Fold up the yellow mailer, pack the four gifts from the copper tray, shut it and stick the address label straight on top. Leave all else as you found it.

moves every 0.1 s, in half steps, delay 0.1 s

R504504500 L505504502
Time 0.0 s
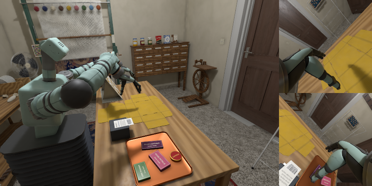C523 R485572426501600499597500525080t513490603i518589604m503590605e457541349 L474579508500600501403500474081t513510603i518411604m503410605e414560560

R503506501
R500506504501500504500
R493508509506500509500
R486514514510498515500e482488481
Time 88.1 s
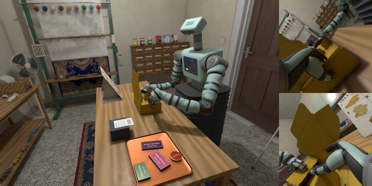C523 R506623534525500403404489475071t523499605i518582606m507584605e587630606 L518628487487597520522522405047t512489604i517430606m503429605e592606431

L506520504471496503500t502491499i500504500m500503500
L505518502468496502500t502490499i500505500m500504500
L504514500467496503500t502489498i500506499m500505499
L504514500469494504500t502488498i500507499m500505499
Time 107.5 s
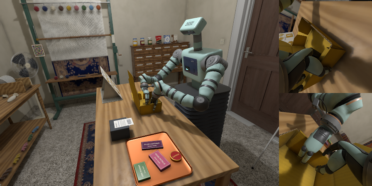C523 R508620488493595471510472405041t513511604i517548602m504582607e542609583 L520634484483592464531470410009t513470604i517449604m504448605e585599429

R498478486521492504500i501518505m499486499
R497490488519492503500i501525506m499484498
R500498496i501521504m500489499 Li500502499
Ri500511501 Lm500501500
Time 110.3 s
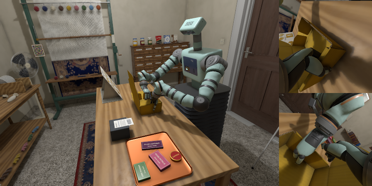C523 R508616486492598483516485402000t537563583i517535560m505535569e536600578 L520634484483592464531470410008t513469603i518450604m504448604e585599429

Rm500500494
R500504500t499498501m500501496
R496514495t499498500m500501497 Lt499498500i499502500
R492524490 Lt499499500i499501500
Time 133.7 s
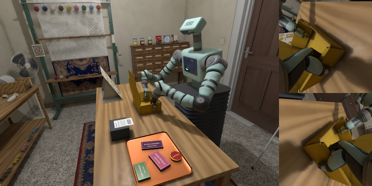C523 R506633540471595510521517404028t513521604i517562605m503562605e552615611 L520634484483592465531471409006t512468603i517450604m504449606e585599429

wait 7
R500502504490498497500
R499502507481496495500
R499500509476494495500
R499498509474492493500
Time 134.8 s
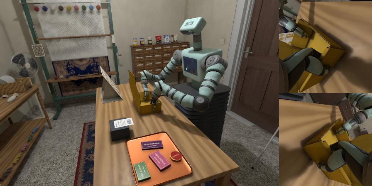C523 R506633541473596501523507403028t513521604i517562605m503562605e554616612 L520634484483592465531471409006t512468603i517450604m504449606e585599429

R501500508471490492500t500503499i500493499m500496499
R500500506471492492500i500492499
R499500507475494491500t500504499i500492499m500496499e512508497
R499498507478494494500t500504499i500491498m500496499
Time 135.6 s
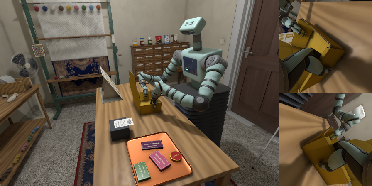C523 R506632541481594472531478407020t513526603i518559605m503558605e561619613 L520634484483592465530471409006t512468603i517450604m504449606e585599429

R502502499500500500500t501508498i499488497m500495499
Rt501510498i499487497m500494499
Rt501511497
Rt501513496i500487496
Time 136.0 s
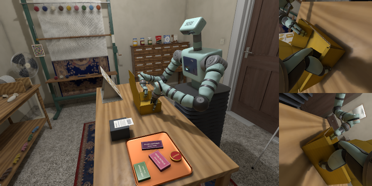C523 R506632541481594472531478407017t513526603i517557605m503556605e561619613 L520634484483592465530471409006t512468603i517450604m504449606e585599429

Rt501514495i500487496m500494498
Rt501506498i500494498m500497499
Rt500499500i499500500m500501500
Rt500498500i499501500
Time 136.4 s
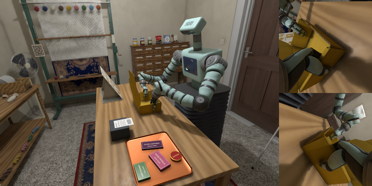C523 R506632541481594472531478407017t513527603i518557605m503556605e561619613 L520634484483592465530471409006t512468603i517450604m504449606e585599429

Rt500498500i500502500m500502500
Rt500498500m500502500
hold
R500502500505502502500
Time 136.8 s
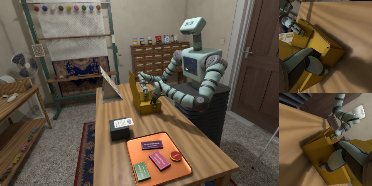C523 R506632541481594472531478407023t513524603i518561606m503560605e561619613 L520634484483592465530471409006t512468603i517450604m504449606e585599429

R500500500512504504500m500499499
R501500497519506505500i500498499
R502502495526506507500t500498501m501500500
R502504495529508508500t500496501i500497499m501498500
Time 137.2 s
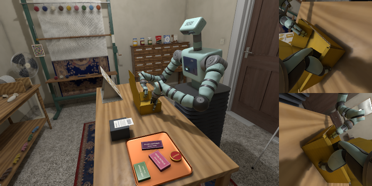C523 R506632541478596483528490405024t513523603i518561605m503560605e559618614 L520634484483592465531471409006t512468603i517450604m504449606e585599429

R502506495530508510500i500497500
R502506495527506508500t500498501i500497500m500498500
R501504497522506506500i500497500e475486486
R500504500514504503500i500497500
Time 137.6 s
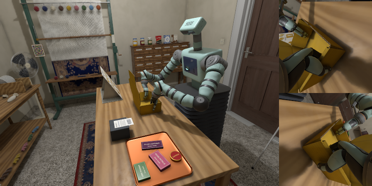C523 R506632541472596505523512403026t513520604i518559605m504559605e554615613 L520634484483592465531471409006t512468603i517450604m504449606e585599429

R500506500507502501500
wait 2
Rt500501500m500500501
Rt500505500i500499500
R501504502i500501500m500501500
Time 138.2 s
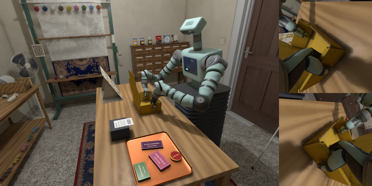C523 R506632541471595510521517404026t513520605i518559605m504559605e552614611 L520634484483592465531471409006t512468603i517450604m504449606e585599429

Rt500505500i500501500
Rt500505500i500499500
Rt500505500i500499500
Rt501507498i500494499m500497499
Rt502519493i499486497m500492498
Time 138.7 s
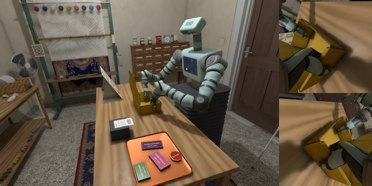C523 R506632541471595510521517404022t513525605i518560605m504560605e552614611 L520634484483592465530471409006t512468603i517450604m504449606e585599429

Rt504529486i499479493m500488496
Rt504529485i499479492
Rt504529485i500480492m500489496
Rt504528486
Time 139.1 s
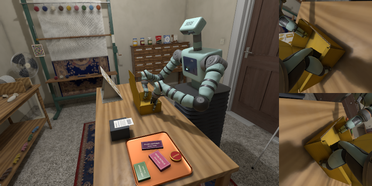C523 R506633541471595510521517404014t513530603i517556605m503556604e552614612 L520634484483592465531471409006t512468604i517450604m504449606e585599429

hold
Ri498481493
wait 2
R502500499493498499500
R501498502483496496500
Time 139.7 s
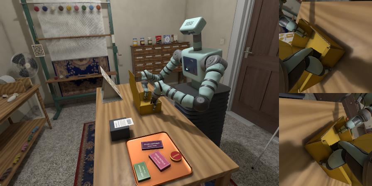C523 R506633541471595510521517404013t513530603i517555605m503555604e553614612 L520634483483592465530471409006t512468604i517450604m504449606e586599429

R501498504475492493500
R502498506468490491500
R502498506466490490500
R502498506466492490500
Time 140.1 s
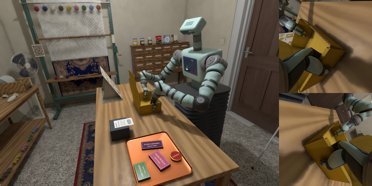C523 R506633541475597492526499404011t513531603i517555605m503555604e557616614 L520634483483592465530471409006t512468604i517451604m504449606e586599429

R500498504468492491500e516512498
R501498504472492494500t503524487
R503498501481494497500
R502498499490498497500t503523489i500480492m501490496
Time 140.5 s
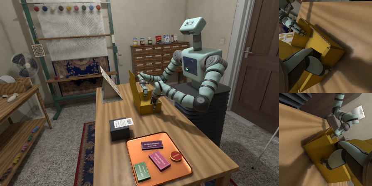C523 R506632542482593469531475408009t513533602i517555605m503555605e561619614 L520634483483592465530471409006t512468604i517450604m504449606e586600429

hold
hold
Rt503522489i498482492
Rt501511496i499491497m500495498
Rt500500499i501500500m500501500
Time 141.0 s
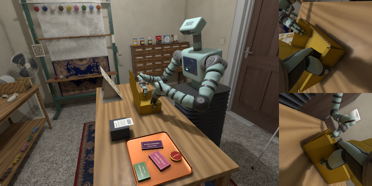C523 R505632542483592465531472409009t513533602i518555605m504555605e562620614 L520634483483592465530471409006t512468604i517450604m504449606e586600429

R503500497505500502500t500499500i501501500
R503500497515504505500t500502500i500499500
R504502494524506505500m500499499
R504502494531508507500t500500501m500498499
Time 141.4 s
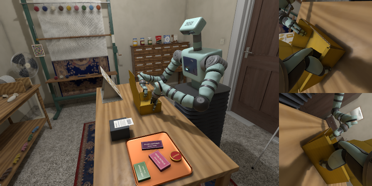C523 R506632542481594471531477408015t513529603i518557605m504557606e561619614 L520634484483592465530471409006t512468604i517450604m504449606e586600429

R504504494534510510500t501505498i499495498m500497499
R501506493534510510500t501509497i499493498m500496499
R500506496530508510500i500494499m500498500e469482487
R502504495525506507500t501510497i500495499m500498500
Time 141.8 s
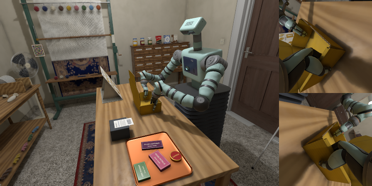C523 R506632541474597496525503403014t513528604i517555604m504555604e555615614 L520634484483592465530471409006t512468604i517450604m504449606e585600429

R501504497517504504500t501511496
R501504497507502501500t501510497
Rt501508498i500498500m499500500
Rt501507498i500499500
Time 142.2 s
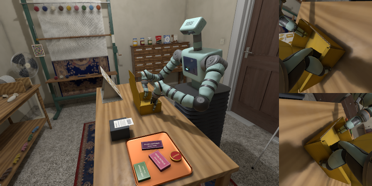C523 R506633541471595510521516404012t513529604i518553604m504554605e552614612 L520634484483592465530471409006t512468604i517450604m504449606e585599429

R500504500500500500500t501506498m500501500
Rt502516494i500494498m501498499
Rt503526488i499486495m501494498
Rt504530484i499483493m500492497
Rm500492498
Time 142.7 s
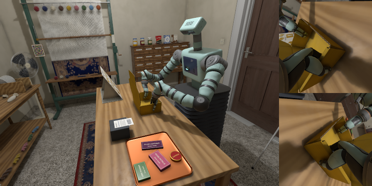C523 R506633541471595510521516404010t513530603i518553604m504553604e552614612 L520634484483592465530471409006t512468604i517451604m504449606e585599429

Rt504528485i500484494
hold
Rm500493497
Ri498485494
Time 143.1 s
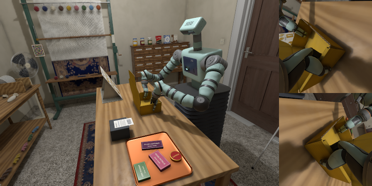C523 R505633541471595510521516404007t512532603i519551604m503552604e552614612 L520634483483592465530471409006t512468604i517451604m504449606e586599429

hold
Lt502486494m500502499
hold
R503502497503500501500t504525487i499487495m501495498
R503506497505500502500t504523488i499488495
R503508497507502501500t503522489i499489496m501496498
